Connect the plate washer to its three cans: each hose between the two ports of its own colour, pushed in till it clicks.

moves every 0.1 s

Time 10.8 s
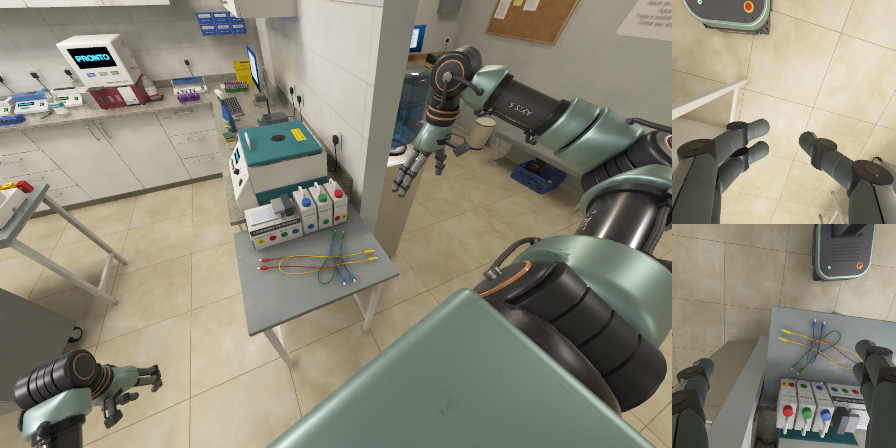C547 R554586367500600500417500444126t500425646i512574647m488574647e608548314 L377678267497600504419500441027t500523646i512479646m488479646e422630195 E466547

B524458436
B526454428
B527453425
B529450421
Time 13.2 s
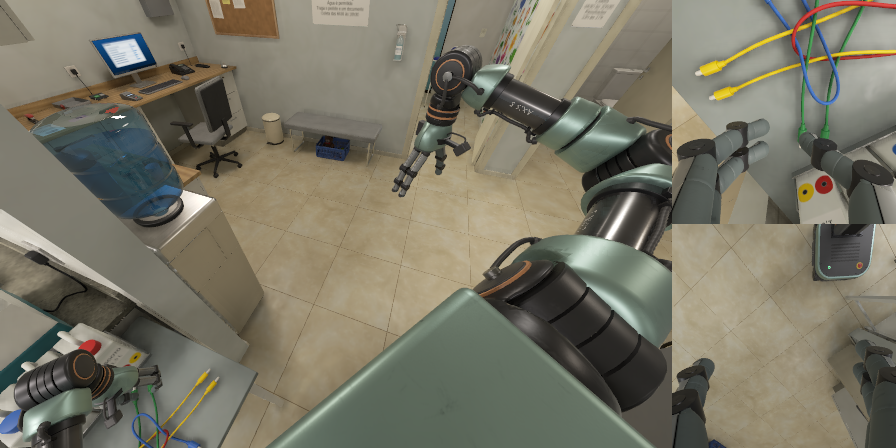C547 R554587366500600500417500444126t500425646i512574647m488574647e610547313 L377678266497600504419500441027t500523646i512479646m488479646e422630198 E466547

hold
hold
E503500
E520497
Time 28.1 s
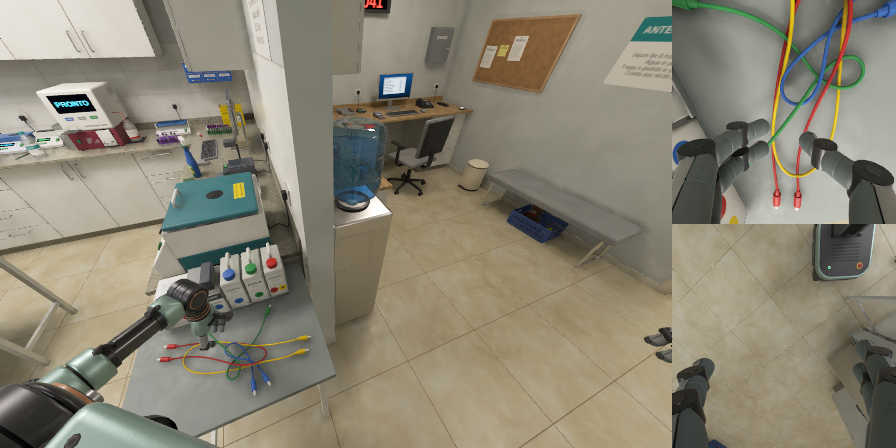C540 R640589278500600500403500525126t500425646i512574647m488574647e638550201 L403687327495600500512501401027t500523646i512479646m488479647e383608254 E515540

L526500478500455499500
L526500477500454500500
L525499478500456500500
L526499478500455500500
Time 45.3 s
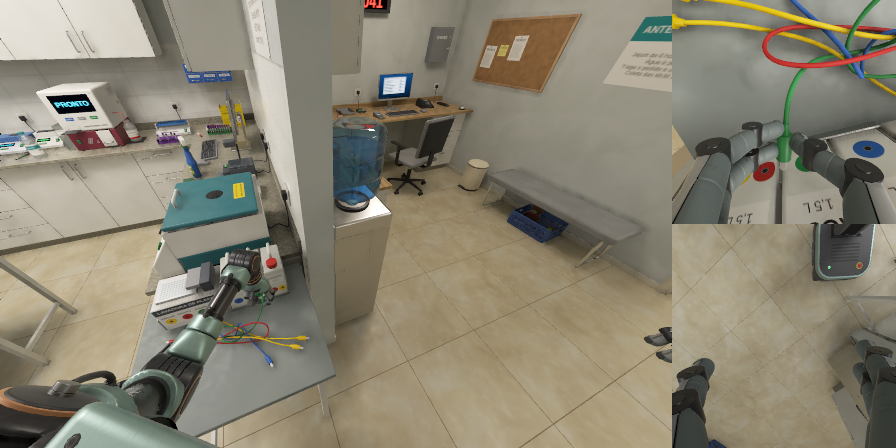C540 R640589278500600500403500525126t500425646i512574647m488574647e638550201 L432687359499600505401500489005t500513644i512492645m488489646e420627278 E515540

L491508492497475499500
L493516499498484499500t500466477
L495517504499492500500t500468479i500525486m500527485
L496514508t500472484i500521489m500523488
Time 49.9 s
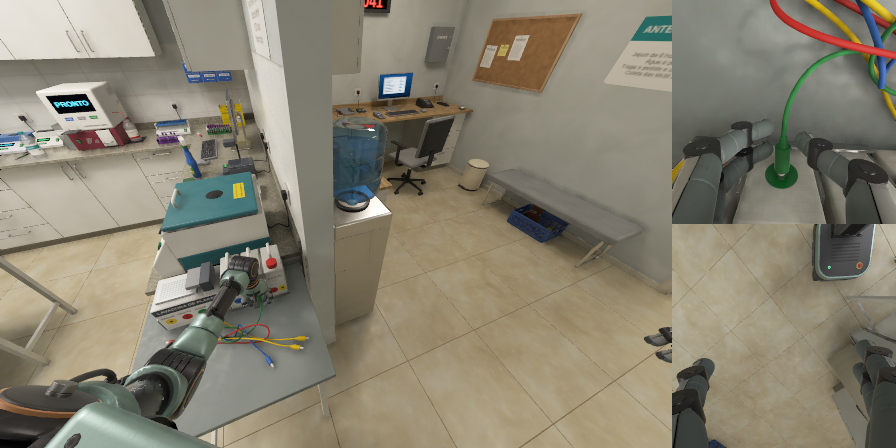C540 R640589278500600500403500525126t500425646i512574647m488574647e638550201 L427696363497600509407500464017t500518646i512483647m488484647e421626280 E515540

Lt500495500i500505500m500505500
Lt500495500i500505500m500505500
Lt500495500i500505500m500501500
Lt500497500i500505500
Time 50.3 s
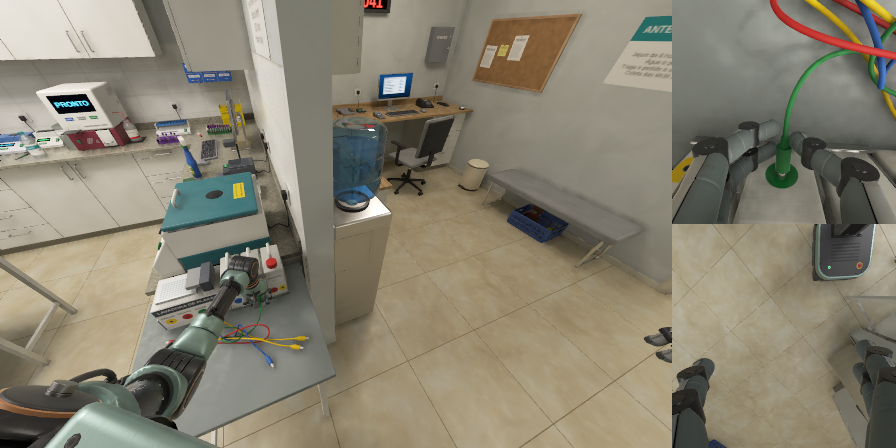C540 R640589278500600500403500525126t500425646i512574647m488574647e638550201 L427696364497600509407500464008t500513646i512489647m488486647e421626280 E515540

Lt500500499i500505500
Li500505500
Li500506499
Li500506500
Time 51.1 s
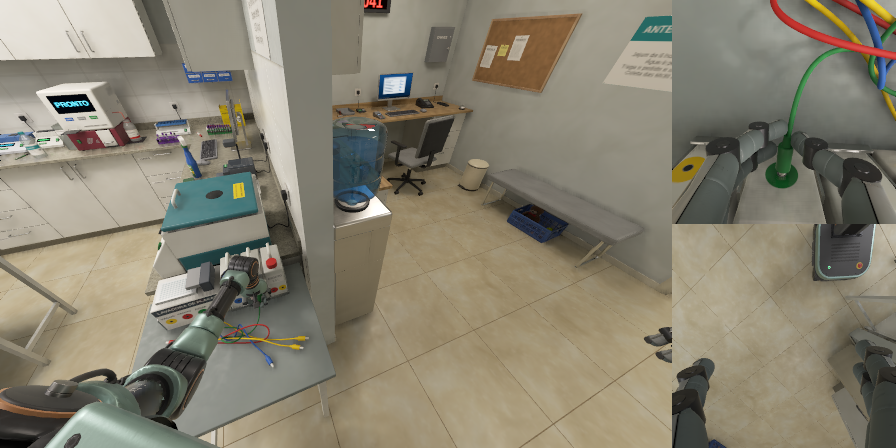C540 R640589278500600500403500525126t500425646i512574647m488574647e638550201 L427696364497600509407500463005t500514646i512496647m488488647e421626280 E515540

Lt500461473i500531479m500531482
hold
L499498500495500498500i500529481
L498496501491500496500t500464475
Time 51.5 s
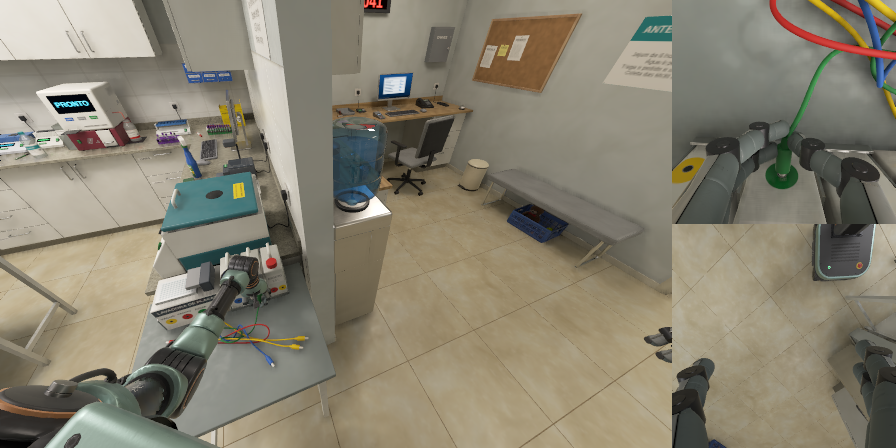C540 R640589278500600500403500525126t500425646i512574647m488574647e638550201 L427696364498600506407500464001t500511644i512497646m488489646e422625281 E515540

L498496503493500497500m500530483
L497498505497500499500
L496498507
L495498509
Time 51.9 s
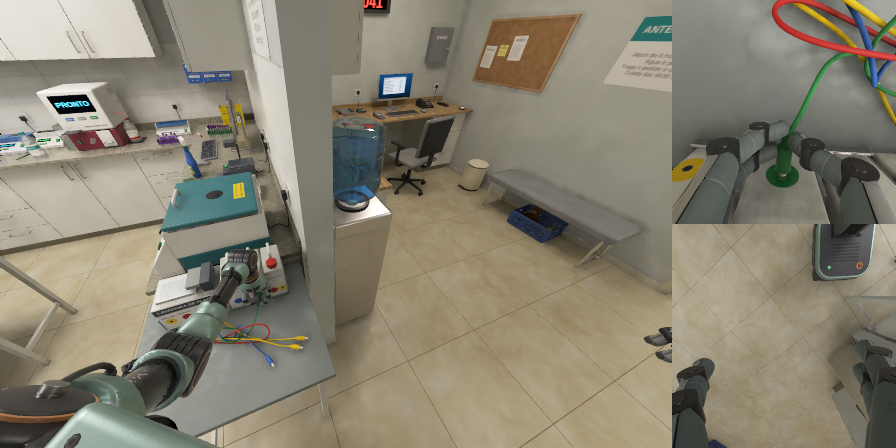C540 R640589278500600500403500525126t500425646i512574647m488574647e637550201 L426696365501600499407500464001t500511644i512497646m488489646e423622288 E515540

L494499512
L493499514
L493498516
L492498516
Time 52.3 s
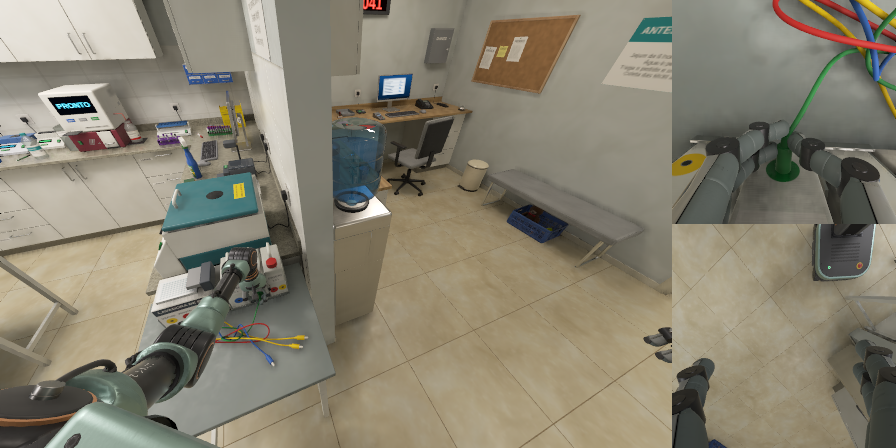C540 R640590278500600500403500525126t500425646i512574647m488574647e637550202 L425696367501600498407500464001t500511644i512497646m488489646e424621292 E515540

L492498515
L492498514
L494498510
L496498505
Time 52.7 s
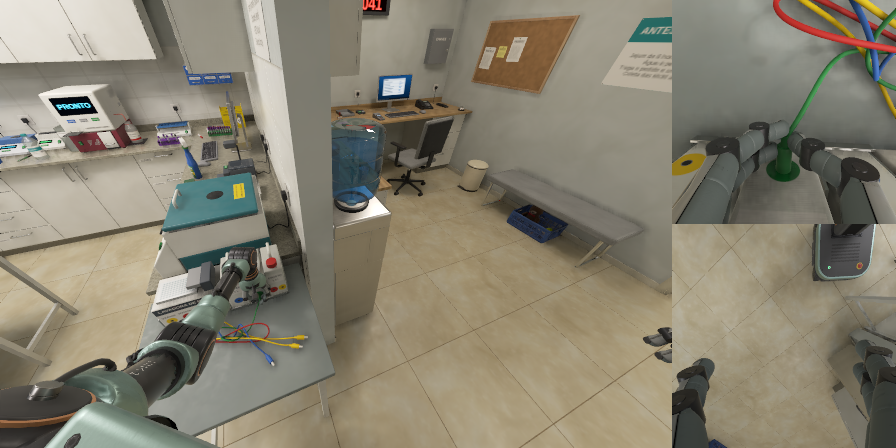C540 R640590278500600500403500525126t500425646i512574647m488574647e637550203 L425696368501600498407500464001t500511644i512497646m488489646e423621292 E515540

L498499501
L499498497
L499498497
hold
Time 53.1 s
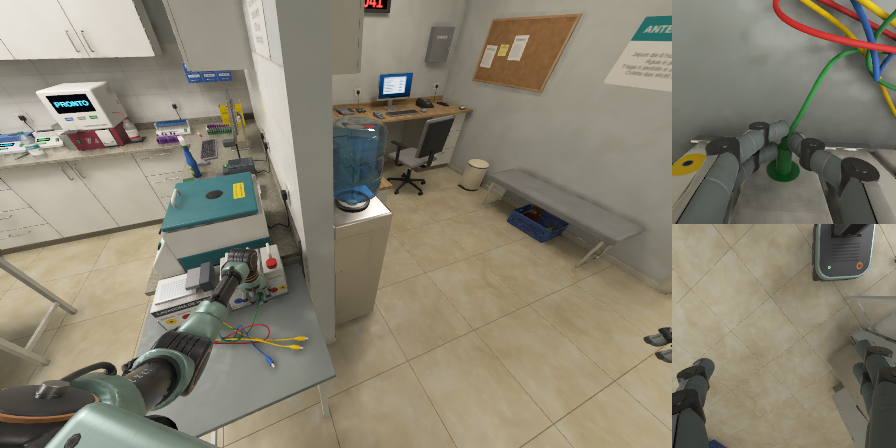C540 R640589278500600500403500525126t500425646i512574647m488574647e638550200 L426695365501600499407500464001t500511644i512497646m488489646e423622287 E515540

hold
L499499499t500465475
Lt500474484i500519488m500521489
L500500500t500493496i500500497m500505497
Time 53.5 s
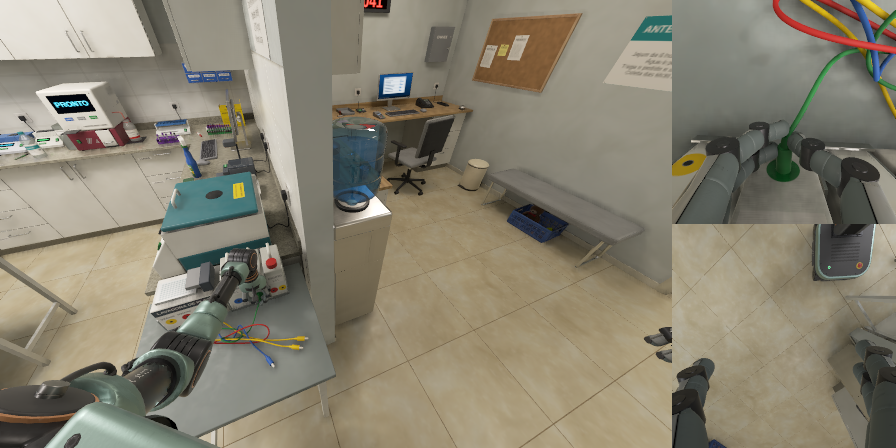C540 R640589278500600500403500525126t500425646i512574647m488574647e638550201 L426695365501600500407500464001t500511644i512497646m488489646e423622287 E515540

L500500500499500499500t500508501i500485501m500493501
Lt500510501i500483501m500491501
L499499499t500511502i500484501m500491501
Lt500506501i500492500m500495500
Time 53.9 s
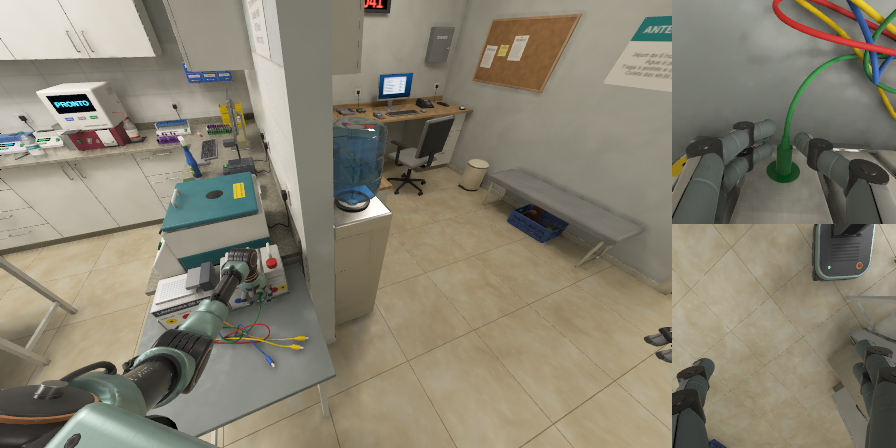C540 R640589278500600500403500525126t500425646i512574647m488574647e638550201 L426696365501600499407501464021t500520645i512482647m488482647e423622288 E515540

L500497498t500503500i500496500m500497500
L501490496t500501500i500499500
L502482492500499500500
L502480489500494500500
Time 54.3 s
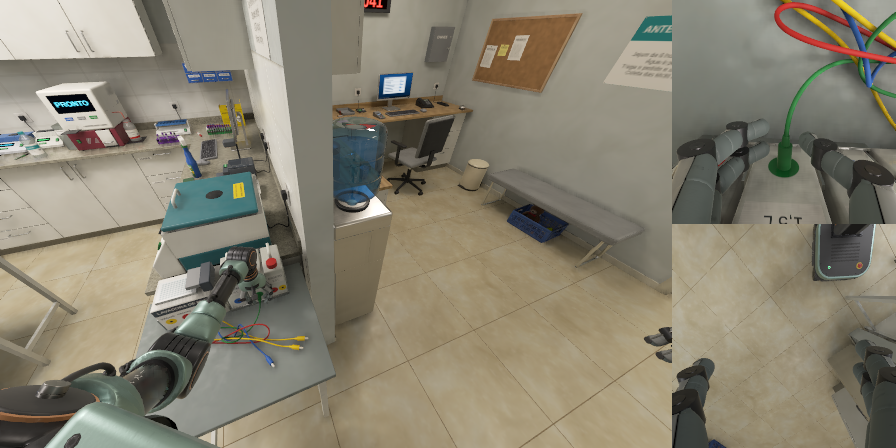C540 R640589278500600500403500525126t500425646i512574647m488574647e638550201 L427692364501600499407501463027t500523645i512478647m488479646e422623285 E515540

L503482488501488500500
L504489486501476500500
L505496484500465500500
L506499482500459501500
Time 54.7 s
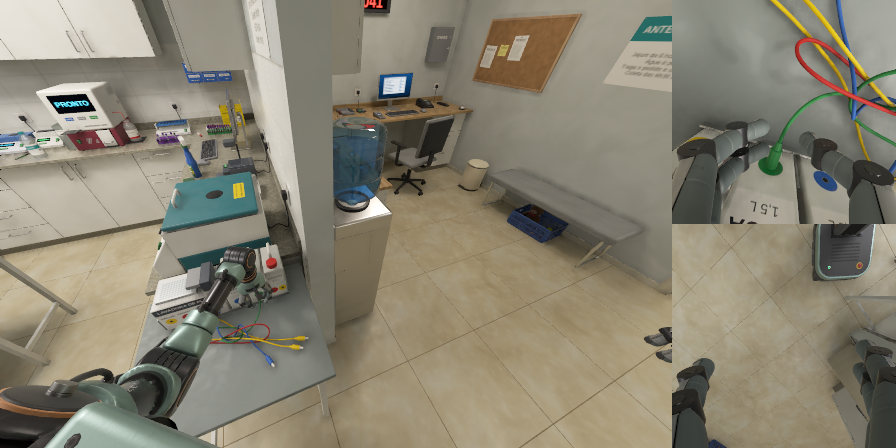C540 R640589278500600500403500525126t500425646i512574647m488574647e638550201 L429687358501600500424501435027t500523646i512478647m488479646e418625279 E515540

L506500481500457501500
L506500480500455501500
L506499480500455500500
L506499481500456500500
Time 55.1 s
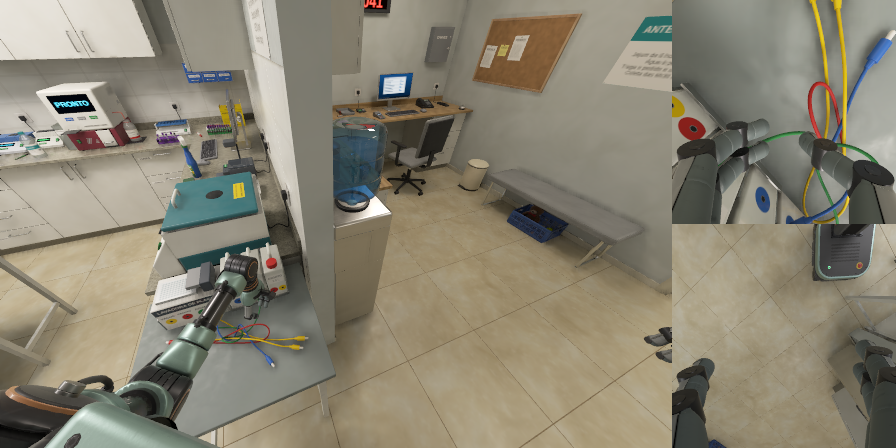C540 R640589278500600500403500525126t500425646i512574647m488574647e638550201 L432687350499600501479501402027t500523646i512478647m488479646e417628271 E515540

L506500481500456501500
L506500481499455501500
L506500481499455501500
L506499481500455501500
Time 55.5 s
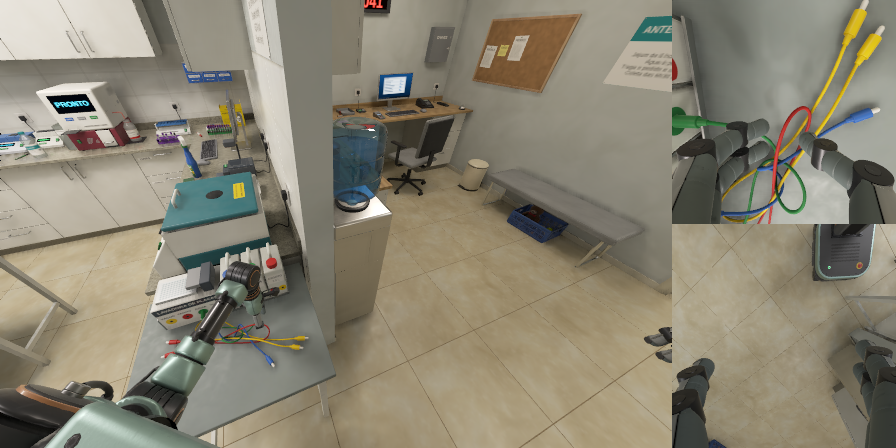C540 R640589278500600500403500525126t500425646i512574647m488574647e638550201 L435687343498600499542500409027t500523646i512478647m488479646e417630266 E515540

L506499480499454501500
L506499480499454500500
L506500480499455500500
L506500480499455500500
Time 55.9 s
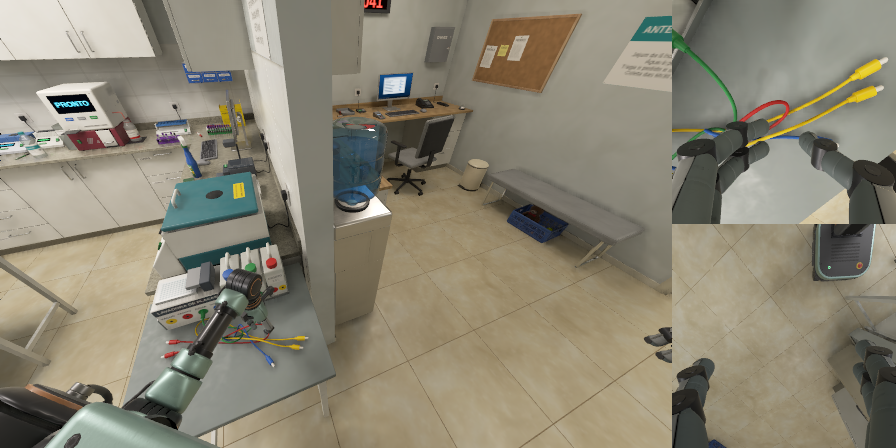C540 R640589278500600500403500525126t500425646i512574647m488574647e638550201 L438687334498600497589500454027t500523646i512478647m488479646e417631260 E515540

L506500481499455500500
L506500481499455500500
L506499481499455500500
L505499481499455499500
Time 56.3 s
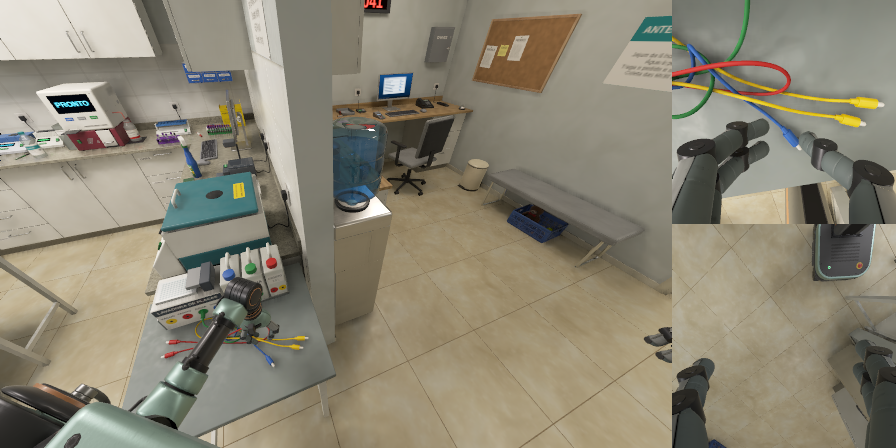C540 R640589278500600500403500525126t500425646i512574647m488574647e638550201 L441687327501600496598500518027t500523646i512478647m488479646e416632253 E515540

L505501481499456499500
L504506483499461499500
L504511486499469499500
L502514491499481500500
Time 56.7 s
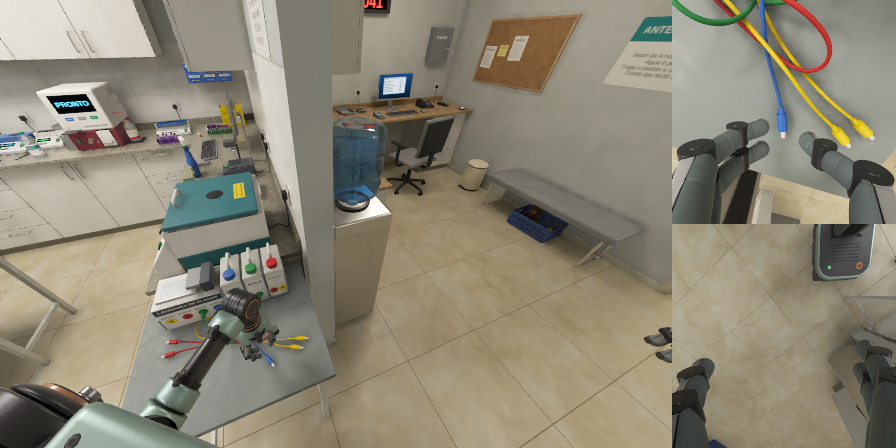C540 R640589278500600500403500525126t500425646i512574647m488574647e638550201 L443690320505600496573499568027t500523646i512478647m488479646e415631247 E515540

L500513496499492500500
L500508499
hold
hold
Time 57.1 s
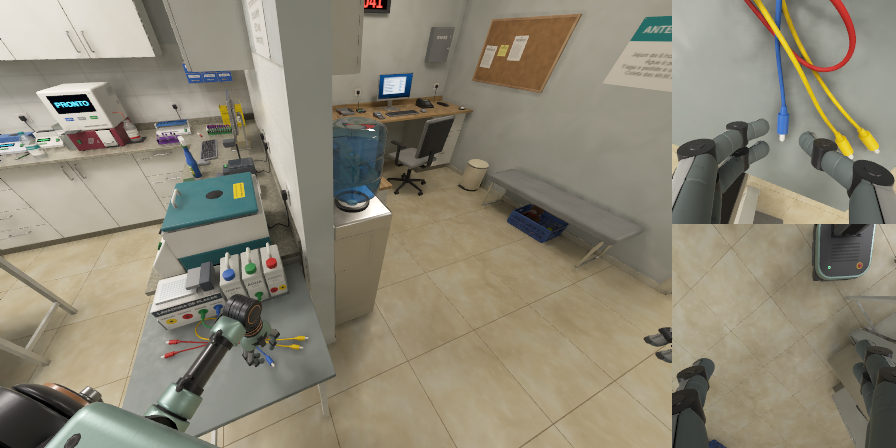C540 R640589278500600500403500525126t500425646i512574647m488574647e638550201 L444694319505600495568500573027t500523646i512478647m488479646e416632246 E515540

hold
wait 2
L498499500
hold
hold
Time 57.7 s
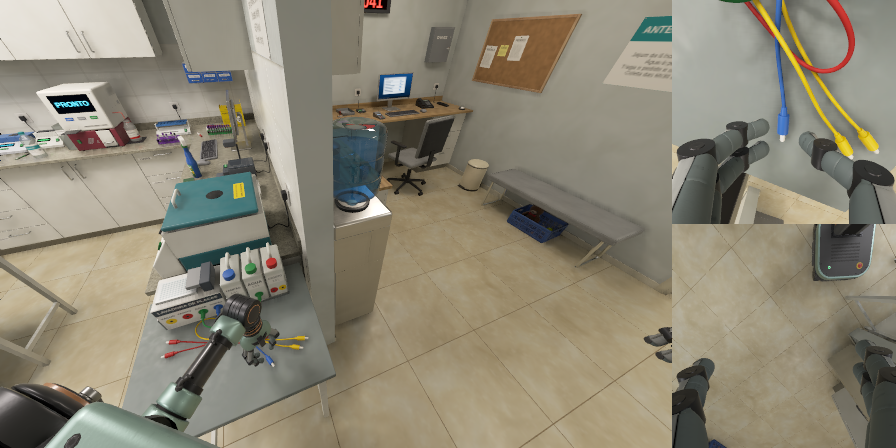C540 R640589278500600500403500525126t500425646i512574647m488574647e638550201 L443693319505600495569500573027t500523646i512478647m488479646e416632246 E515540

hold
L499508500t500497500i500502500m500501500
L499516500501500500500t500492497i500506498m500506498
L500519499t500496499i500503499m500502499
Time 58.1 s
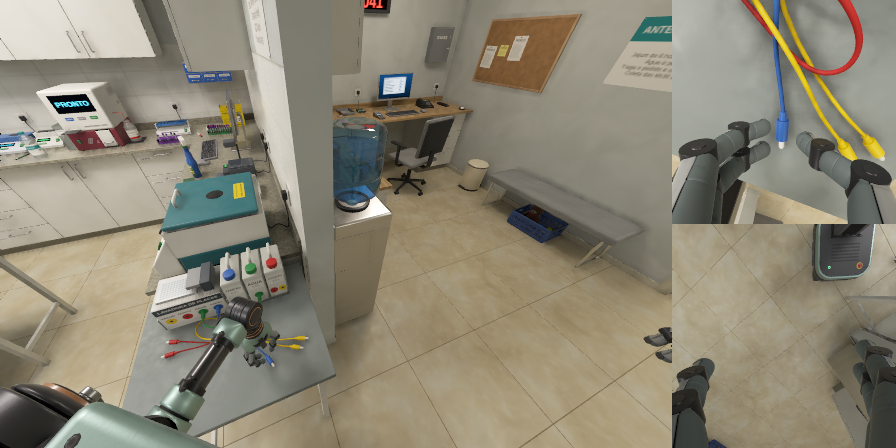C540 R640589278500600500403500525126t500425646i512574647m488574647e638550201 L443698319505600496568500573020t500518644i512481646m488481646e417632246 E515540

L499518499t500491497i500507498m500507498
L499516499t500503501i500498501m500498501
L499513499
L499511499t500506502
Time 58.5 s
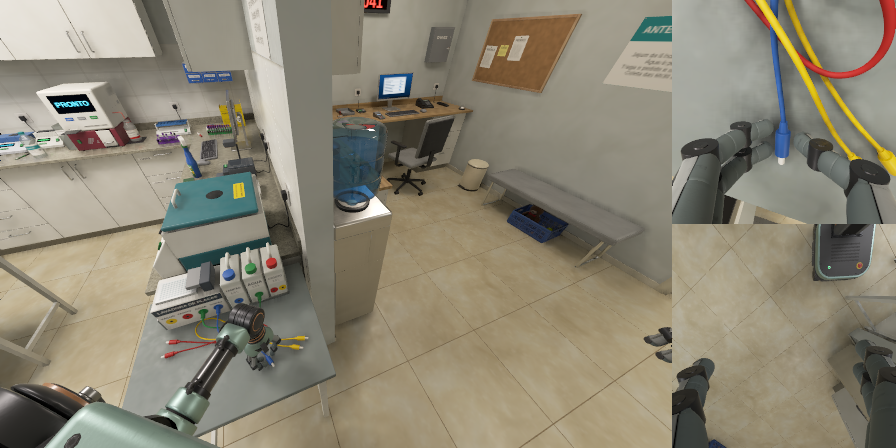C540 R640589278500600500403500525126t500425646i512574647m488574647e638550201 L443705319505600496569500573020t500519645i512481646m488481646e419633246 E515540

L499508500
L499504499
hold
L499503500
Li500499501
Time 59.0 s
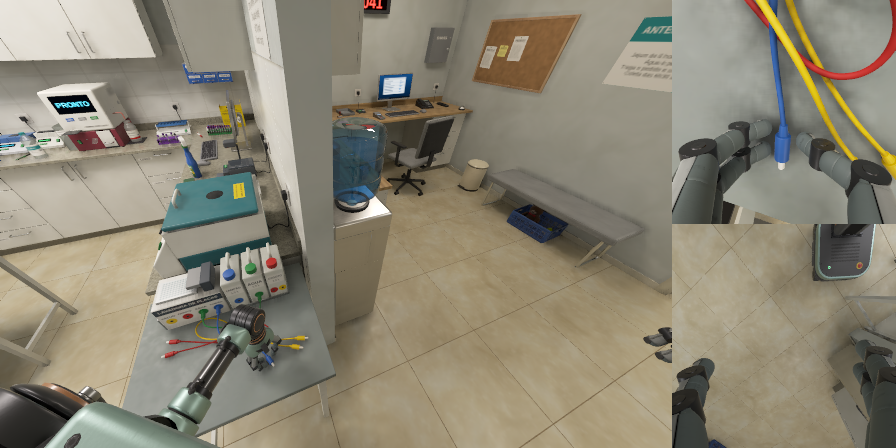C540 R640590278500600500403500525126t500425646i512574647m488574647e638550201 L443706320504600496569500573022t500520645i512481646m488481646e420633246 E515540

Li500499502
L499506499t500501501
L499508499t500497500i500502501m500503500
Lt500496500i500503501m500504500
hold
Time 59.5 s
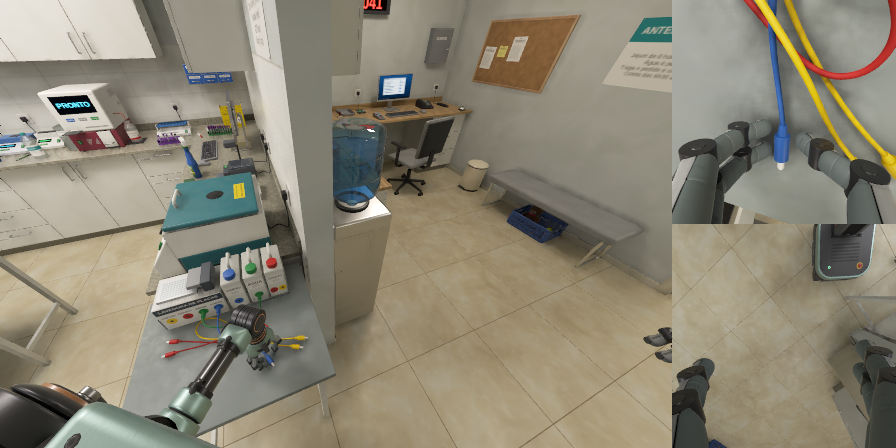C540 R640590278500600500403500526126t500425646i512574647m488574647e637550202 L443706320504600497569500573020t500519645i512480646m488482646e420634247 E515540

Lt500496500m500504500
Lt500496500m500504500
Lm500504500
Lt500496500i500499501m500504500
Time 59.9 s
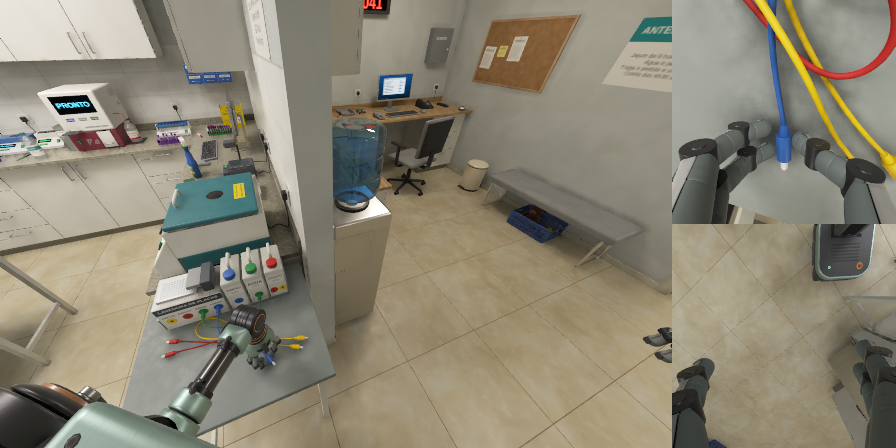C540 R640590278500600500403500525126t500425646i512574647m488574647e637550202 L443706320504600497568500573015t500516645i512480646m488486646e420634247 E515540

Lt500498500m500500501
Lt500486494i500510497m500510495
Lt500473485i500522492m500522489
L498506499t500464476i500530487m500530483
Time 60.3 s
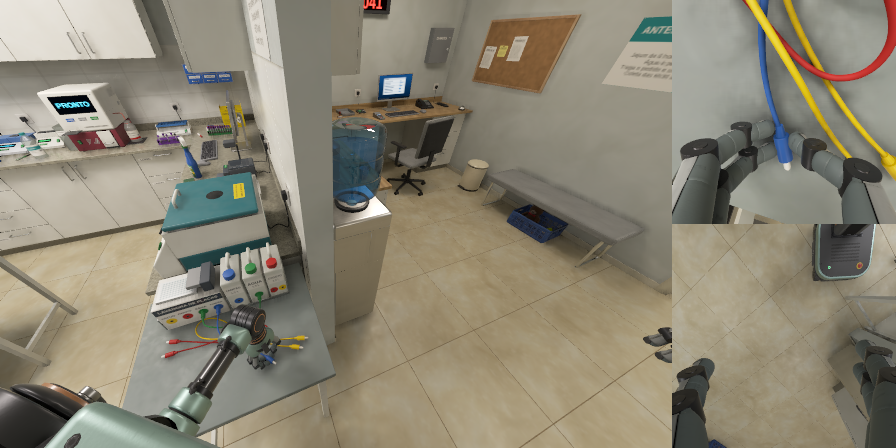C540 R640590278500600500403500525126t500425646i512574647m488574647e637550202 L443706320504600497569499573008t500511643i512486644m488487646e420634247 E515540

L498496499
L498483499499501499500t500468478
L497465502500508500500
L494456504501517500500i500524488m500531484
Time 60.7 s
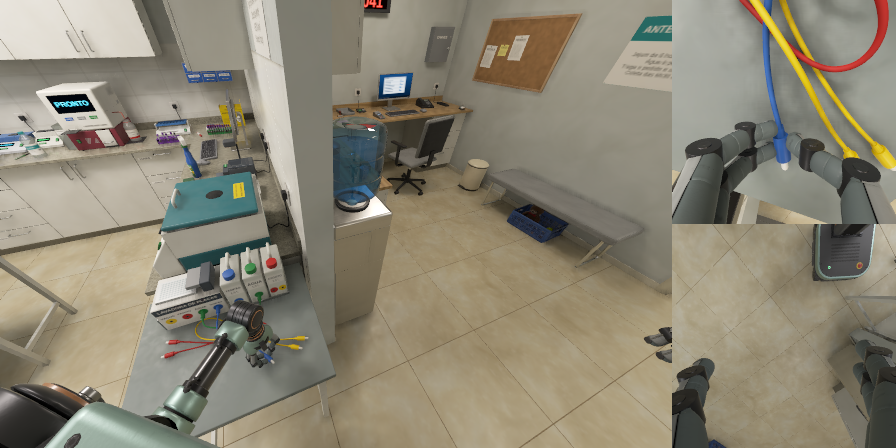C540 R640589278500600500403500525126t500425646i512574647m488574647e638550201 L443699319504600496572500570006t500510643i512487644m488487646e418633246 E515540

L491461507501529500500
L487474510500539500500
L486488513500544500500
L486496514501545500500
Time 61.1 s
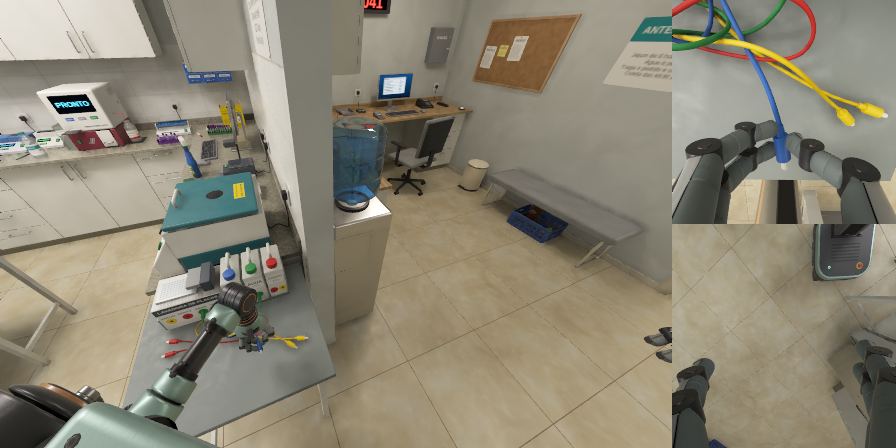C540 R640589278500600500403500525126t500425646i512574647m488574647e638550201 L438687324502600495597499525005t500510643i512487644m488487646e412630252 E515540

L486500513501546500500
L485500512501546500500
L486499512501545500500
L486499512502545500500
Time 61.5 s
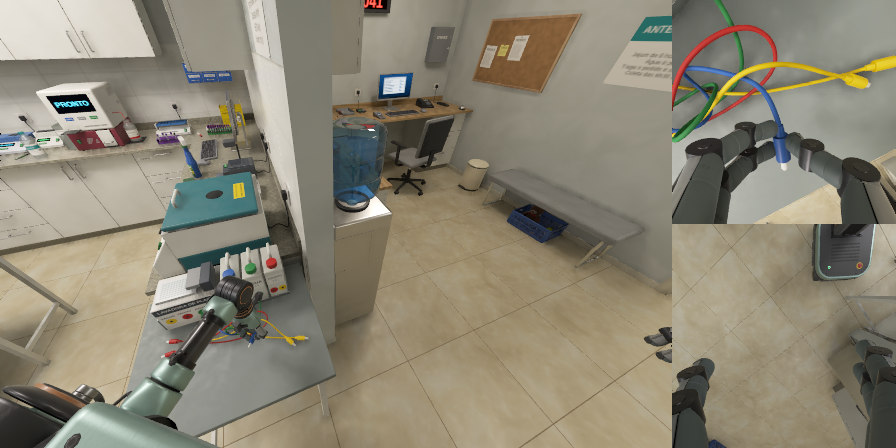C540 R640589278500600500403500525126t500425646i512574647m488574647e638550201 L433687329498600496592500460005t500509642i512487644m488487646e409629256 E515540

L486499513502546500500
L486500513501546500500
L486500513501546500500
L486500512501546499500
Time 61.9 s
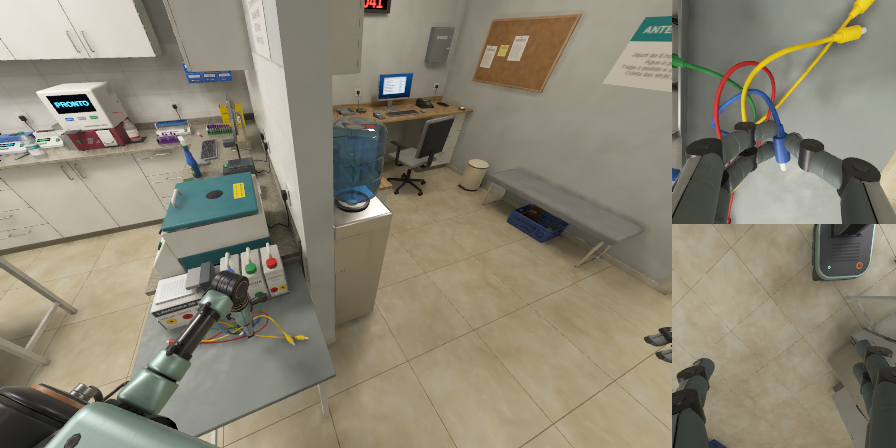C540 R640589278500600500403500525126t500425646i512574647m488574647e638550201 L427687335497600499547501412005t500509642i512486644m488486647e407627259 E515540

L485499512500547499500
L485499512500545500500
L486499513501546500500
L486499513501546499500
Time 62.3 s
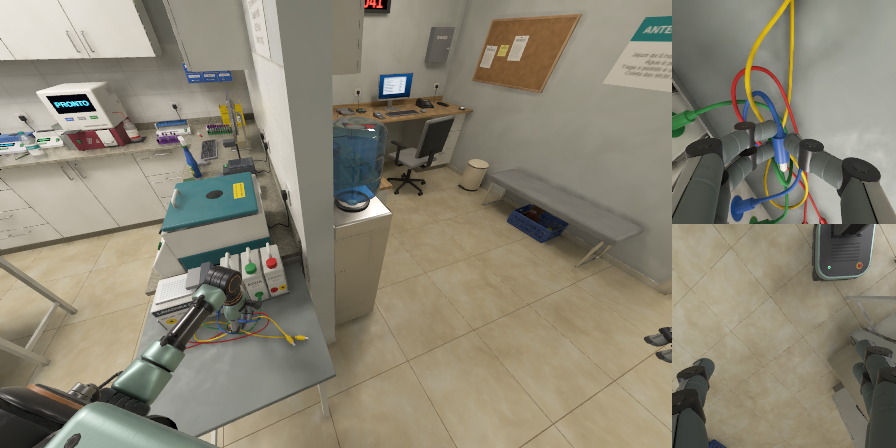C540 R640589278500600500403500525126t500425646i512574647m488574647e638550201 L421687341497600501482501402005t500508642i512486645m488486647e404624263 E515540

L486499512500545499500
L485499513500546500500
L486500512500545500500
L487501512500542500500
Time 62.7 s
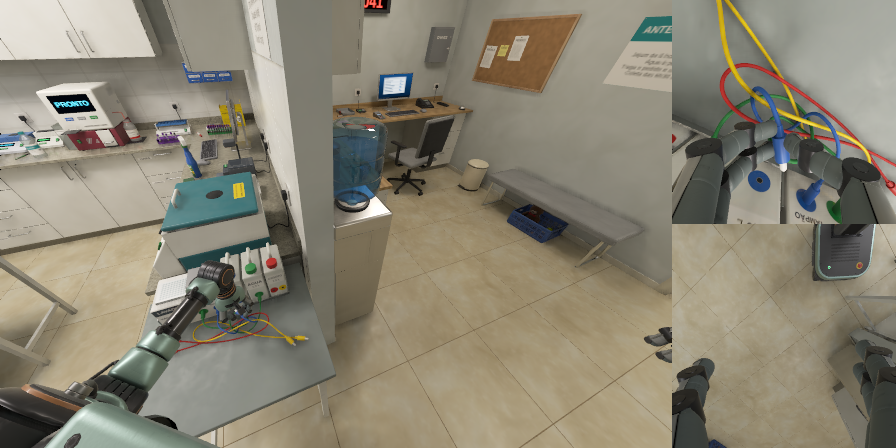C540 R640589278500600500403500525126t500425646i512574647m488574647e638550201 L415687346499600502425501434005t500508642i512486645m488486647e402622267 E515540

L489508512500532500500
L491515511500521500500
L494517510500511500500
L496514509
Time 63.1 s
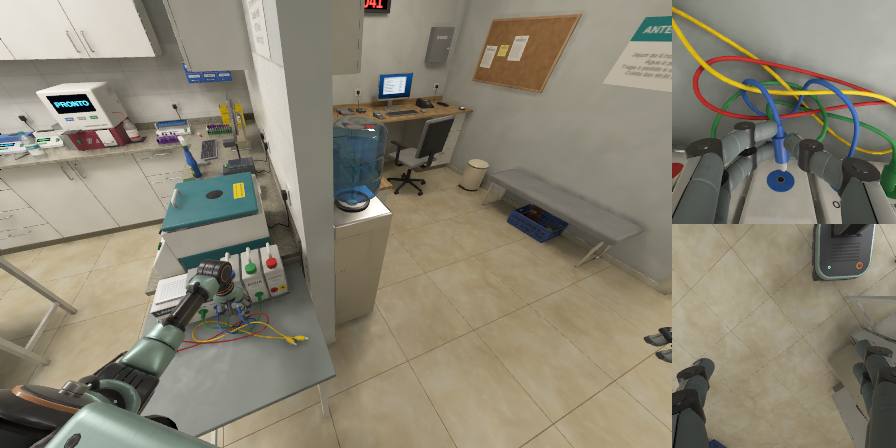C540 R640589278500600500403500525126t500425646i512574647m488574647e638550201 L411692352500600502407501463005t500508642i512486645m488486647e405622272 E515540

L497509505
hold
hold
L500499499500500500500
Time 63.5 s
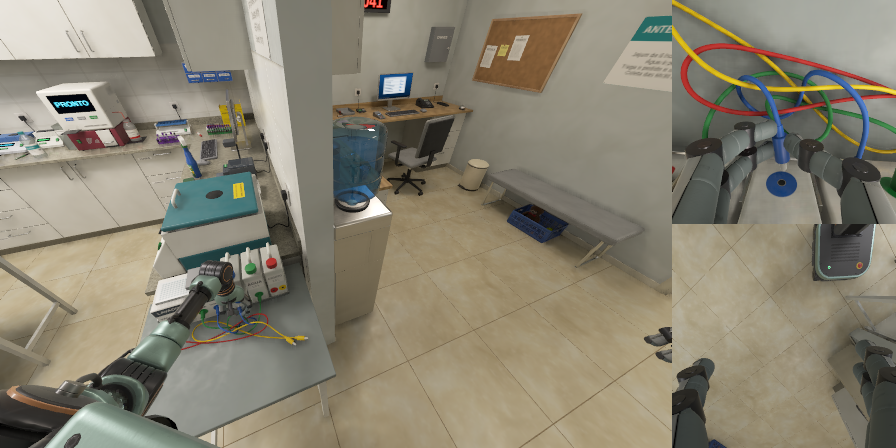C540 R640589278500600500403500525126t500425646i512574647m488574647e638550201 L411695353500600502407501463005t500508642i512486645m488486647e407622274 E515540

hold
L500500500500501500500
L498500501500504500500
L496500503499508500500
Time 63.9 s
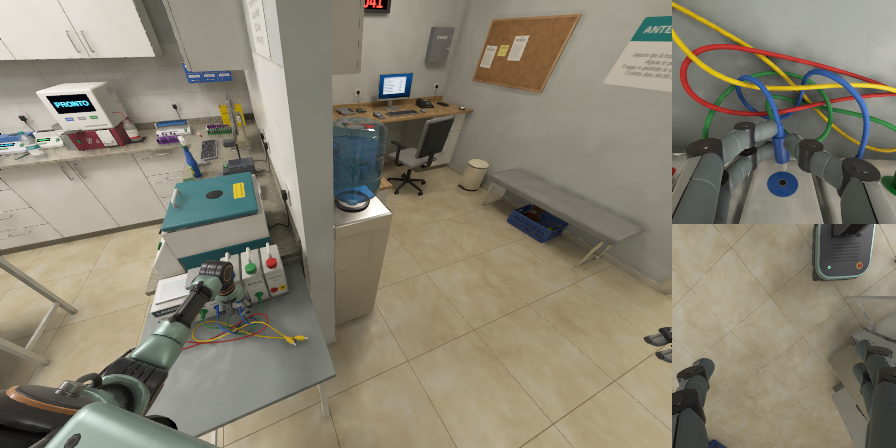C540 R640589278500600500403500525126t500425646i512574647m488574647e638550201 L411695353500600501406500466005t500508642i512486645m488486647e407622274 E515540

L495501504499510500500
L495501504499509500500
L496500506500506500500
L496499506500502500500
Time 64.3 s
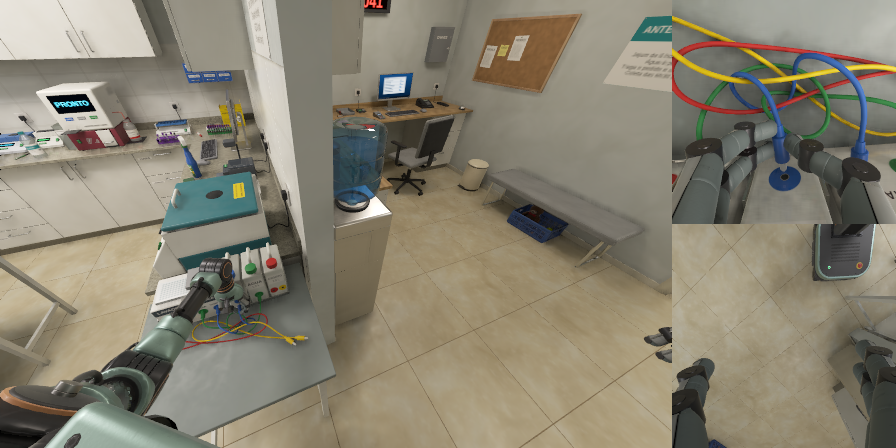C540 R640589278500600500403500525126t500425646i512574647m488574647e638550201 L409695356500600500403500478005t500508642i512486645m488486647e408621277 E515540

L496499507
L496499508
L496500508
L496499508
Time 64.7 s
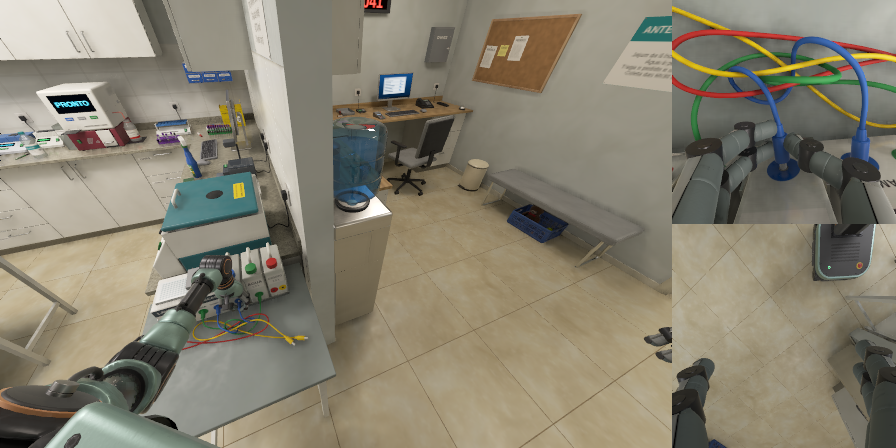C540 R640589278500600500403500525126t500425646i512574647m488574647e638550201 L408695359500600499403500478005t500508641i512486645m488486647e410620281 E515540

L497499507
hold
hold
hold
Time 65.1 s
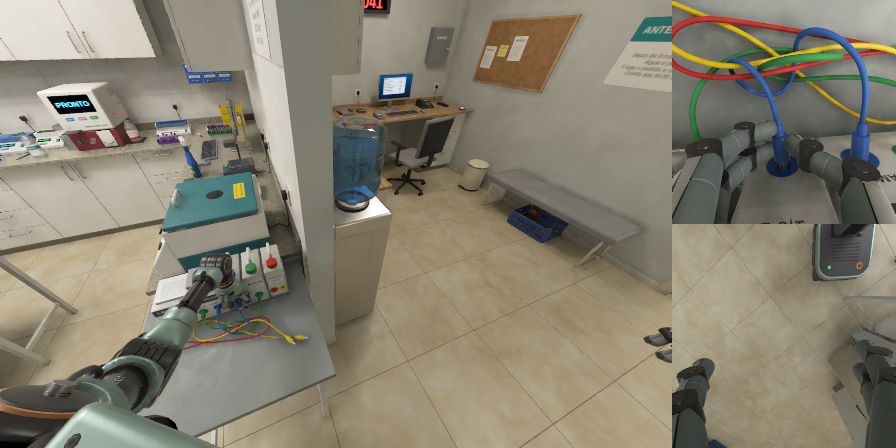C540 R640589278500600500403500525126t500425646i512574647m488574647e638550201 L407695360500600499403500478005t500508641i512486645m488486647e410620283 E515540

L499499501t500471481m500532482
L500500500500500500500t500479488i500519491m500525487
L500500499t500497499i500506498m500509495
Lt500510503i500497501m500497499
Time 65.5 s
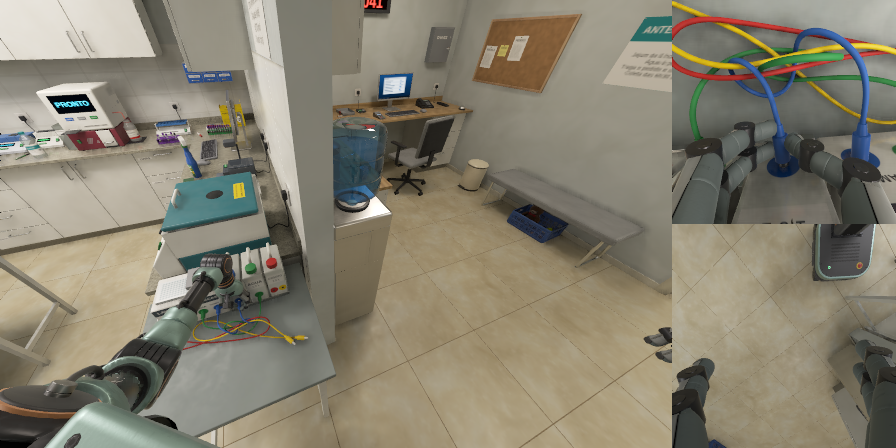C540 R640589278500600500403500525126t500425646i512574647m488574647e638550201 L407695359500600499403500478007t500510642i512486645m488485647e410620282 E515540

Lt500512504i500495502m500495500
L499499499500499500500t500512504i500494502m500495500
L501499497500496500500t500507502i500496501
L502499494500492500500t500501500i500499500m500499500
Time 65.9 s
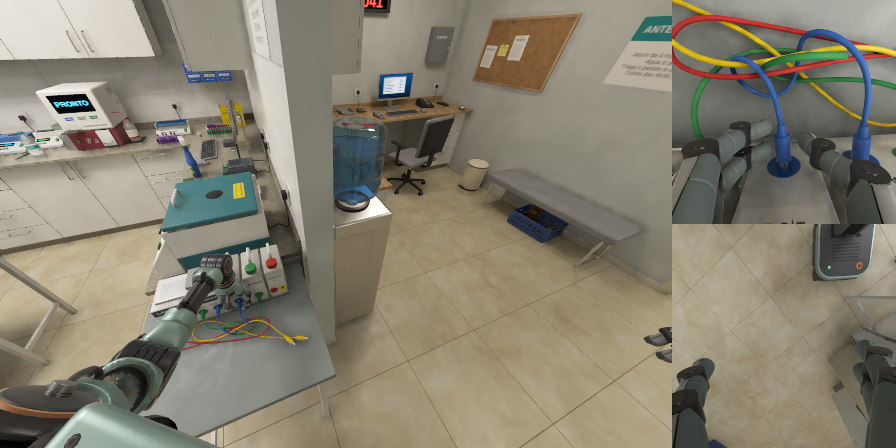C540 R640589278500600500403500525126t500425646i512574647m488574647e638550201 L408695359500600499404500474024t500522646i512481647m488481647e410620281 E515540

L503500493501490500500
L503500494501491500500
L502500495500494500500
L501499498
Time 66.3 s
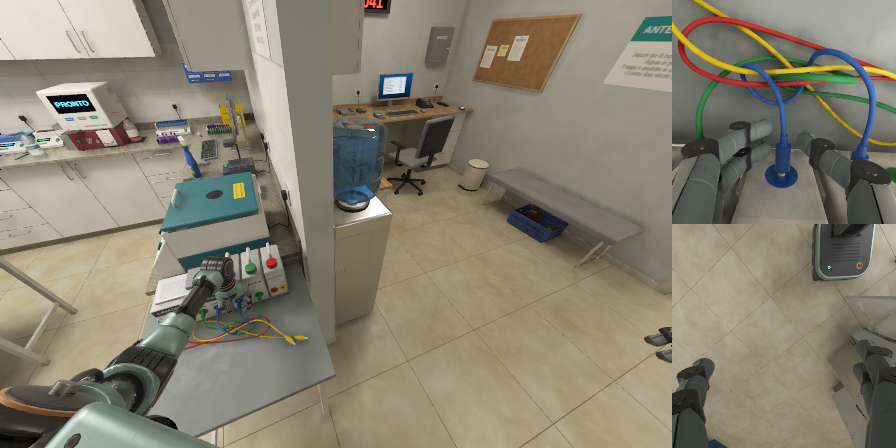C540 R640589278500600500403500525126t500425646i512574647m488574647e638550201 L409696357500600500407500463022t500520645i512481647m488481647e409621279 E515540

hold
hold
L499500499503500501500
L499500498505500501500
L499501497506500502500
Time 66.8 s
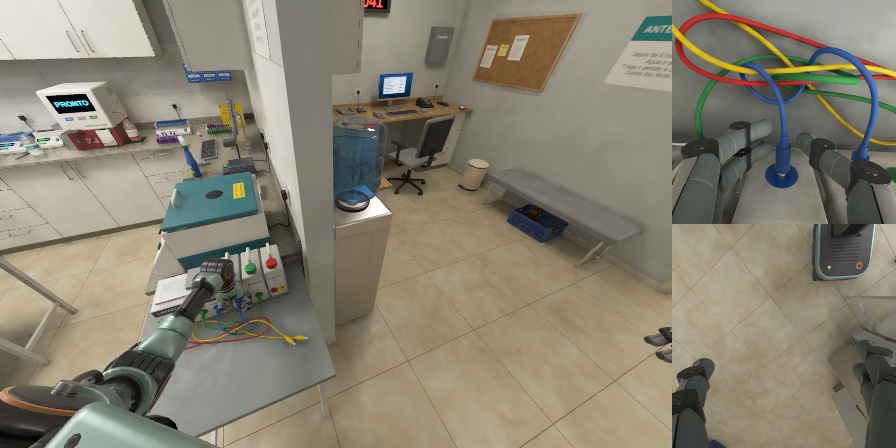C540 R640589278500600500403500525126t500425646i512574647m488574647e638550201 L409696357499600503407500463022t500520645i512481647m488481647e408622276 E515540

L500500498505500502500
L500500499503501501500
hold
L499500500501500500500
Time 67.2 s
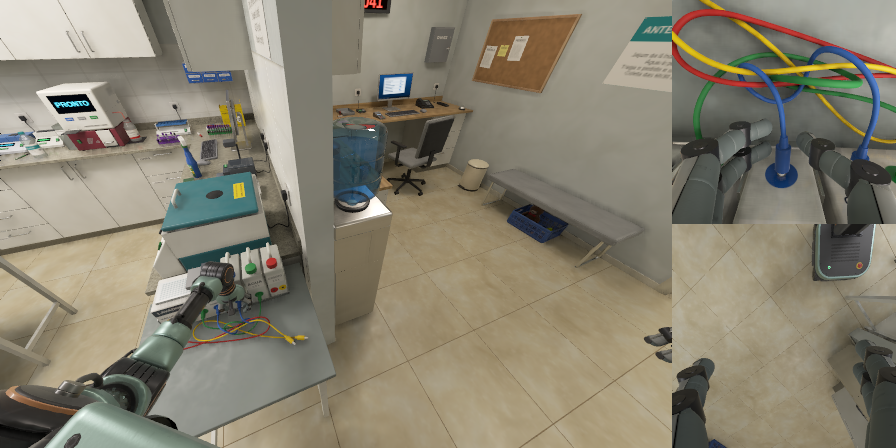C540 R640589278500600500403500525126t500425646i512574647m488574647e638550201 L409696357497600508407500464022t500520645i512481647m488481647e408622274 E515540

Lt500496500i500504500m500504500
Lt500495500i500505500m500505500
Li500505500m500505500
Lt500495500i500505500m500505500
